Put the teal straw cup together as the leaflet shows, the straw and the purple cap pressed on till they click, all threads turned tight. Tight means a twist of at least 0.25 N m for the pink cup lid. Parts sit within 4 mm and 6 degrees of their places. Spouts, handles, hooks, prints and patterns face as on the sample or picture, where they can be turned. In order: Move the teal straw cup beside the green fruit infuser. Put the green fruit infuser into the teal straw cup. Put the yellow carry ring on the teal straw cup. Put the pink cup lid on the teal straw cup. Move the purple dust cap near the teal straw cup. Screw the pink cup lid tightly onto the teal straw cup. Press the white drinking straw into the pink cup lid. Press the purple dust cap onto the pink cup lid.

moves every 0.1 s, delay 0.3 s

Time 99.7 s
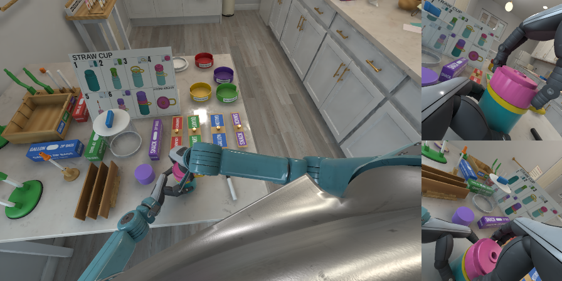C555 R479636322499600500444500583066t514506624i522586625m504587625e565600297 L480655322587536535537500407062t515490624i521413626m504411625e432606221

Rt513523499
hold
Rt516523499i496487499 Lt506452484
R500501500500502500500t513518500i497489500m500495500 Lt505460490i498528496m500517497
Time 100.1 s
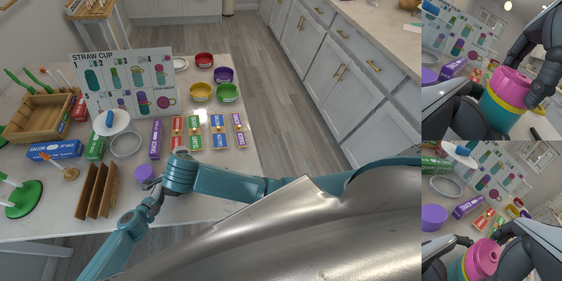C555 R479636322499600500492500600064t507506623i523585625m504586625e552605287 L480655322587536534536500407062t515489624i522413626m505411625e431606222

Rt504507501i499496500m500498500 L499500500500498501500t502484499i499511500m500507500
Rt499500500i501500500m500501500 L500499500499498502500t500501500i500499500m500499500
Rt499499500i500501500m500501500 L500499500499498502500t500501500i500499500m500499500
Rt499499500i500502500m500502500 Lt500501500i500498500m500498500
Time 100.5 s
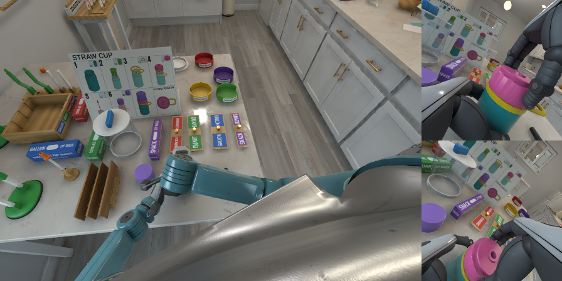C555 R479636322500600500493500600065t509506624i523586625m504586625e552605287 L480655322587536533536500407062t514489624i522413626m505411625e431606222

R500499500t500498500i500502500m500503500 Lt500501500i500498500m500498500
R500498500t501495500i500506500m500505500 Lt500504500i500495500m500495500
Rt504491500i499511500m500510500 L496498498t501513499i500489500m500490500
Rt506489500i498510501m500513500 L491496496t501515500i500488500m500486500
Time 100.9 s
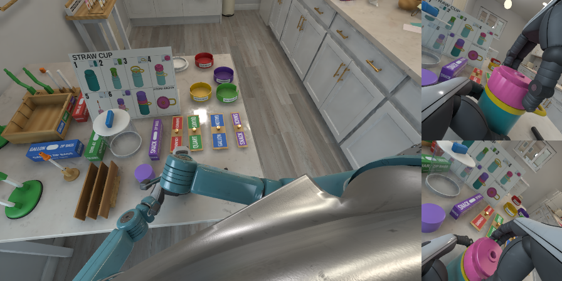C555 R479636322500600500494500600069t507504624i524587625m504587625e551605287 L480655322586538534537499407067t514492624i521411626m505409626e430605222

Ri498509500 L482493492t501514499i500489498
R500499500t504496500 L474490490500500501500t500507500
R500495500500498500500 L467487491499502503500t500502500i500498499m500499499
R499490500500495500500 L463485494498504505500i500499500m500502500
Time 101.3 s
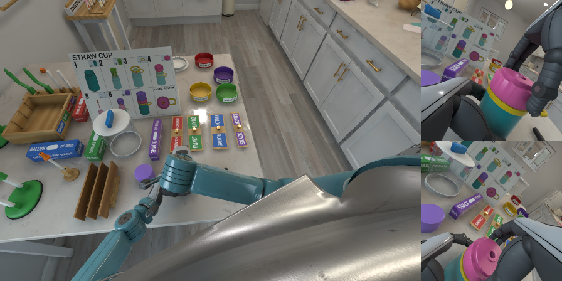C555 R479636322500600500495500600087t511495624i523598626m504597625e551605287 L478654321586538534537499407088t515503624i522400626m505399626e428605220

R497480501500491500500i499500500 L459483499497506509500i499500500m500503500
R495473502500486500500 L457482504496508512500i500499500m500503500
R485475503500482500500e495492521 L455482506496509514500t500499500e446448529
R473482506500479500500 L454482507496509514500
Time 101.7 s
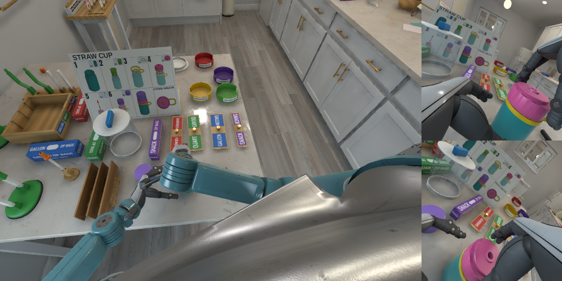C555 R479633322500600500491500600096t514491624i522602625m504602625e552605288 L464649317585542532535500406096t515510624i521398626m504394625e412599218

R462495508500478500500 L453482508496509515500
R456507508500477500500 L454482508497509515500
R455516508500477500500 L454482508497509515500
R456522508500477501500 L456482509497510515500
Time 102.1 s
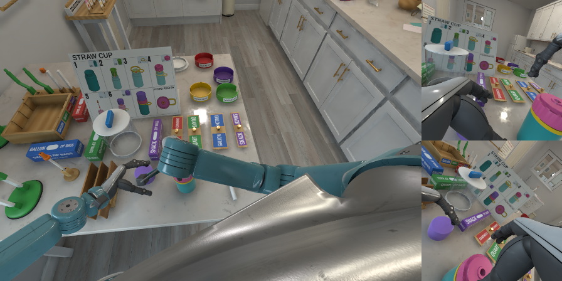C555 R472623324500600500467500594096t515492624i521602625m504602625e549602296 L445642319578560519524500403095t515508624i521398626m504397625e390579228

R459527508500477501500 L456482509498510516500
R462531507500477501500 L456482509499509516500e493471510
R468534505500477501500 L456482508500509515500e495475509
R476535504500479501500 L456483508500509515500e498482508
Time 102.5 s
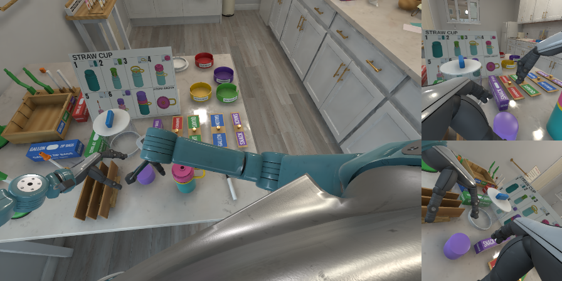C555 R453629327500600500437500578096t515492624i521602625m504602625e540597302 L425635322564576507510500401095t515508624i521398626m505397625e381561236

R486528503500485501500 L457483508500509515500e500486508
R495519501500491501500 L457483509501509515500e501488508
R499510500 L457484509502509515500
R500504500 L457484508502509515500
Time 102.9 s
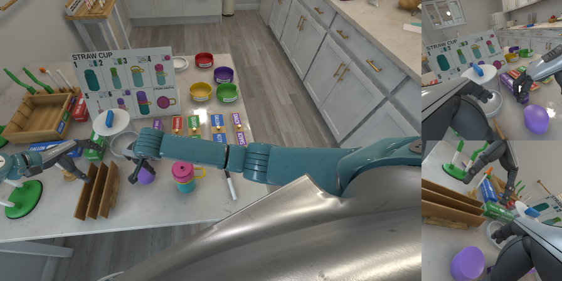C555 R440643330500600500415500553096t515492624i521602625m504602625e532593305 L405628325546589499497500400095t515508624i521398626m505397625e379551239

L456484508502509516500
L457485508503509515500
L461489507503508514500
L466494505503507512500
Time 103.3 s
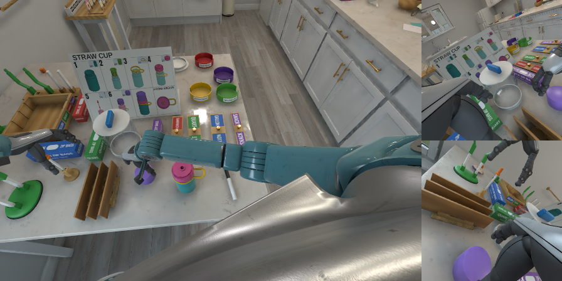C555 R438648330499600500411499546096t515492624i521602625m504602625e531592306 L385621329525597496483500401095t515508624i521398626m505397625e380547243

L477500504502504508500
L488505502501502504500
hold
hold
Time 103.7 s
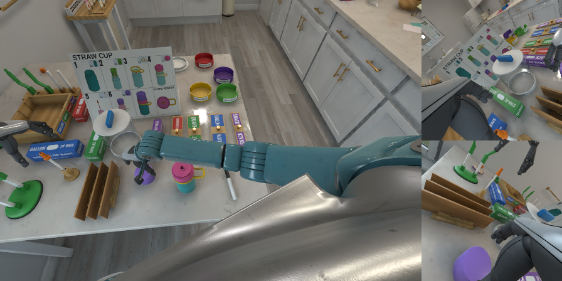C555 R438648330499600500411499546096t515492624i521602625m504602625e531592305 L368616332504600499471500404095t515508624i521398626m504397625e382547248

hold
hold
R500507499t501507501i500497500m500495500 L499507500500500501500t500493501i500502500m500505500
R500515498499499499500i500491500 L499514500t500488501i500508500m500510500
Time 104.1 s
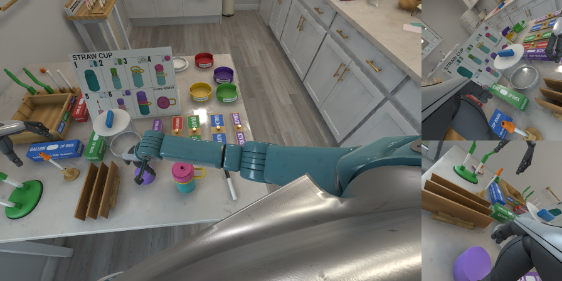C555 R438648330499600500411499546096t515492624i521602625m504602625e531592305 L365618332501600500469500405095t515508624i521398626m504397625e384548250

R500521498i500496500m500495500 L499520499t500487500i500508499m500512500
R500523500500500500500t500504500i500497500m500495500 L499522499t500490500i500506499m500512500
R500519500t500501500i500501500m500499500 L500518500t500491500i500507499m500512500
R500512500t500505500i500496500m500498500 L501511500t500488500i500511500m500512500
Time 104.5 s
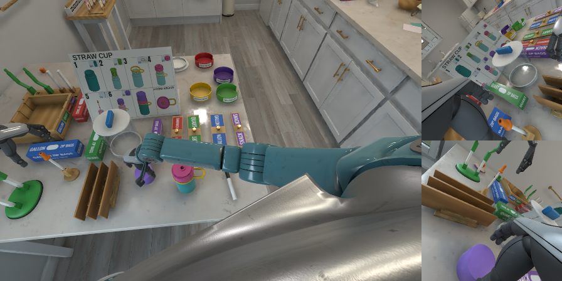C555 R438652330500600499411501545085t515497625i521596626m504598625e530592305 L364621332500600500469500405081t515500625i521405627m505404625e385550250

R500506500t500501500i500497500m500498500 L500505500t500489500i500511500m500512500
Rt500503500i500499500 Lt500490500i500511500m500512500
Rt500499499i500500499 Lt500491500i500512500m499512500
L500500500t500491500i500512500m499512500
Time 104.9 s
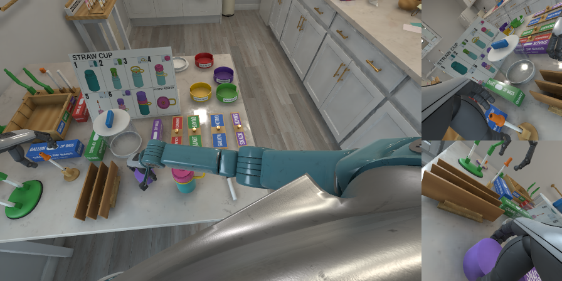C555 R438659330500600500411500545079t515501625i521594626m504596625e528593303 L364628332500600500469500405055t515488625i521415626m505419625e389555253

Rt500498500 Lt499503500i500504500m500505500
Lt501490500i501503501m500503501
Lt500492500i501503501m500504501
Ri500500501 Lt500492500m500504501
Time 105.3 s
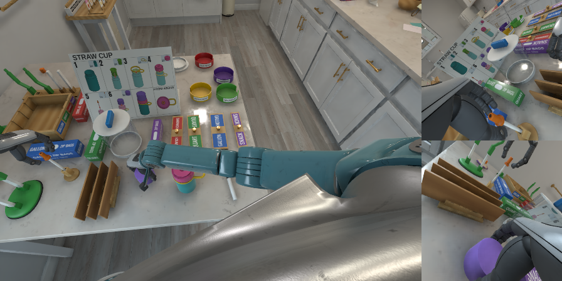C555 R438659330500600500411500545077t516501624i521593625m504594625e528593302 L364628332500600500469500405031t515477625i521429626m504433626e389556254

Lt500492499i500503500
Lt501493499i500503500m500504499
Lt501493499i500503500m500505499
Lt501494500i500503500m500505499
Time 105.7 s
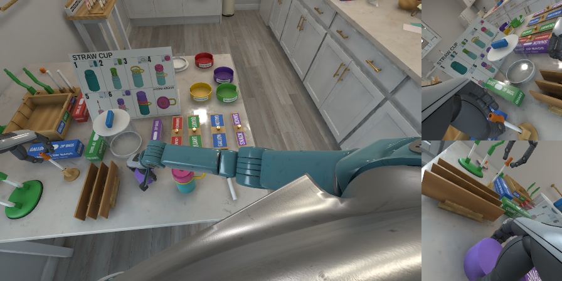C555 R438659330500600500411500545078t515500625i521593625m504594625e528593302 L364628332500600500469500405021t515470625i522432627m504437627e389555254

Lt500497500i500503500m500505499
Lt500497500i500503500m500504499
Lt500496499i500503500m500505499
Lt500494499i500504500
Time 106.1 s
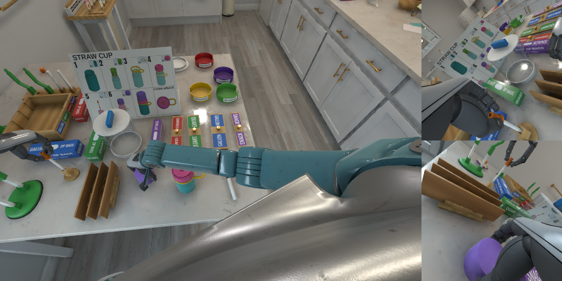C555 R438659330500600500411500545078t515500625i521593626m504594625e528593302 L364628332500600500469500405010t516463624i522435627m504441626e389555254

Lt499493498i499504499m501505498
Lm501506498
Lt497495498i499505499m501507497
Lt497496499
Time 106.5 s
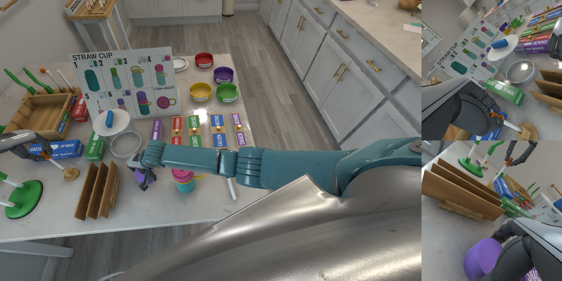C555 R438659330500600500411500545078t515500625i521593626m504594625e528593302 L364628332500600500469500405006t516462625i522439627m504443626e389555254

Lt496497499
Li500502499
Lt497497498m501505497
hold
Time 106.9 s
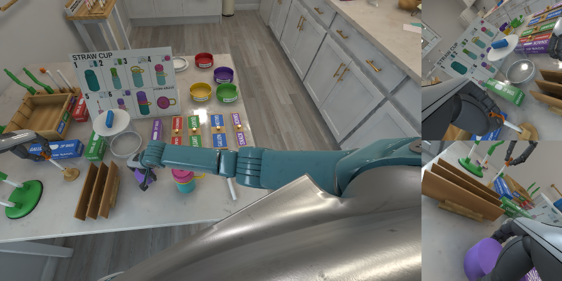C555 R438659330500600500411500545078t515500625i521593626m504594625e528593302 L364628332500600500469500405005t516463625i521442626m504444626e389555254

hold
hold
hold
R500500500500501500500t500504500i500497500m500495500 L500495500
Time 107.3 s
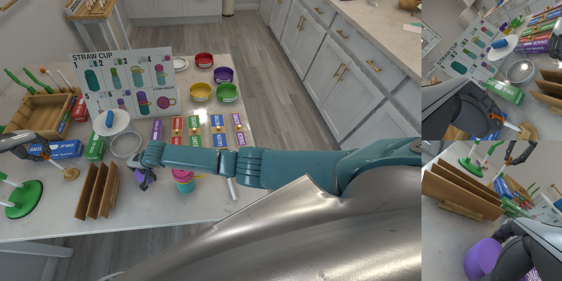C555 R438659330500600500411500545078t515500625i521593626m504594625e528593302 L364628332500600500469500405006t514465625i521443625m505444625e389555254

R500500500500502500500t500509500i500491500m500489500 L500488500t500495500i500501500
Rt500511500i500490500m500488500 L500477500500501500500t499496500i500502499m500506497e488482490
R500499500t500510500i500490500m500490500 L502468500t499497500e485476488
R500494500500499500500t500499500i500502500m499500500 L507461500501501500500t500493499i500503499e483472483
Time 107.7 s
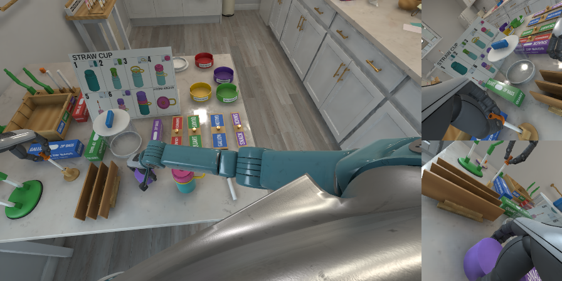C555 R438659330500600500411500546075t516502625i521592626m504591625e528593302 L364627332500600500469500405006t514465624i521443625m505444625e388555253

R501487500500498500500t500504500i501500500m500500499 L514459499501502500500t501490498i500502500e484470481
R503474501t500510500i500497500m500498500 L525461497500502499500t501488497i500501500
R507462502t500513500i500493500m500496500 L536466496500502499500
R512453504 L545472496500502499500
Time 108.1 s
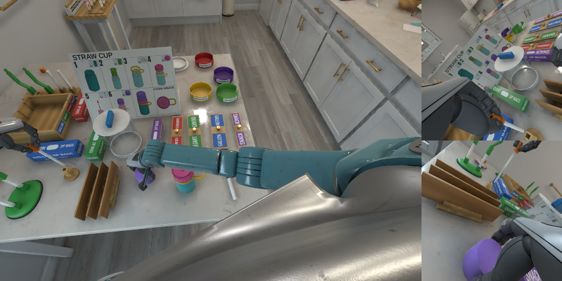C555 R438658330500600499411500546064t516506625i521585626m504584625e528593302 L366613332499600501468500405006t514466626i521445625m505445625e382546248

R519451506t500512499i500492499m500493499e522494519 L549478496500502499500t499497498
R526454508e527493520 L551483495500502500500t499499498
R533459510e516497511 L553486495500502500500e501478499
R539463512e534492516 L554487495500502499500t499494498e503478503
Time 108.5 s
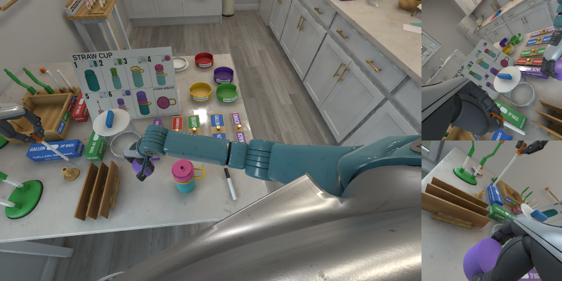C555 R442641331500600500411500545061t516509625i521585626m504585626e534592307 L382599331500600501465501406005t514464625i521444625m505444625e377534240

R543468512 L554489495500502499500t500489497m500504498e505480506
R546473514 L554491496500502499500t500490498e507483510
R547476515 L554492496500502499500e510482514
R549480515 L554494495500502499500e512483517
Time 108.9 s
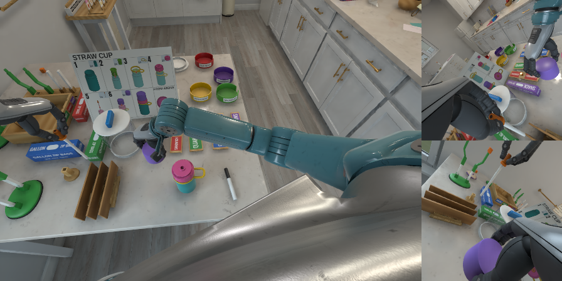C555 R457623335500600500411500545061t515508625i521584625m504584625e547590314 L405593328500600501462501407006t514466625i521445625m505446625e377524239

R551483515 L554494495500502499500e513488519
R552487515 L554495495501502499500e514491520
R551491515 L554496495501502499500e516494522
R549498515 L554497495500502499500
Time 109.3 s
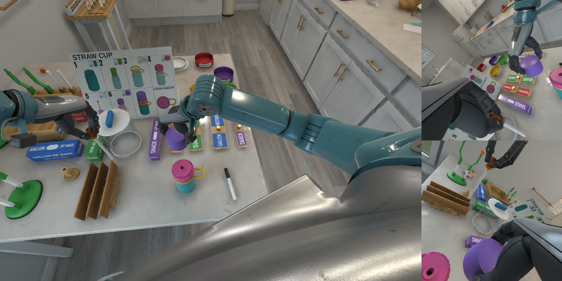C555 R477614341500600500411500545061t515508624i521584625m504584625e566585318 L428590326500600502459501409005t514465625i521444625m505444625e381516245

R545503514 L554497495500502499500
R533506510 L554498495
R520507506 L553499495500502500500
R509505503 L548502495500502499500e527501526
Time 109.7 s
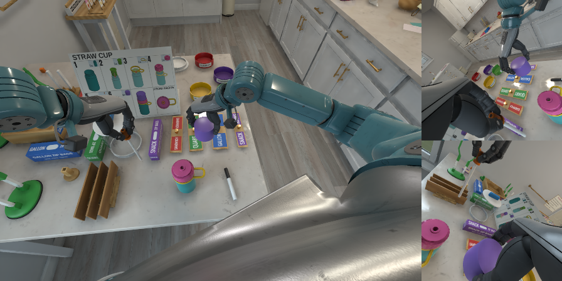C555 R499611347500600500411500545061t515508624i521584625m504584625e587577317 L451588324501600502456502410005t514465625i521444625m505444625e388513254

L542504496501502499500e526503523
L528506497e518507516
L514507499e509508509
L505504499e502505503
